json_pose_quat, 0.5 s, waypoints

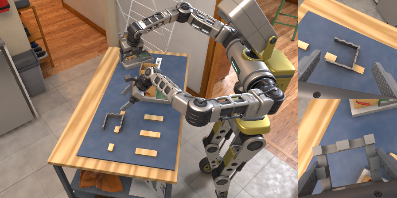R 585 -289 213, 17 -33 -93, -90 -44 -1, 98. L 620 28 180, 66 -4 -75, -4 -100 2, 95. Base. Camera 553 884 1001, -4 -72 -69, -100 7 0
{"right": {"position": [0.585, -0.289, 0.213], "rotation": [0.094, 0.833, -0.521, 0.161], "gripper": 0.098}, "left": {"position": [0.620, 0.028, 0.180], "rotation": [0.014, 0.935, -0.014, 0.355], "gripper": 0.095}, "base": [0.000, 0.000, 0.000]}

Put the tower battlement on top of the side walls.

{"right": {"position": [0.528, -0.243, 0.250], "rotation": [0.150, 0.723, -0.658, 0.147], "gripper": 0.088}, "left": {"position": [0.658, -0.018, 0.121], "rotation": [0.029, 0.920, -0.079, 0.382]}}
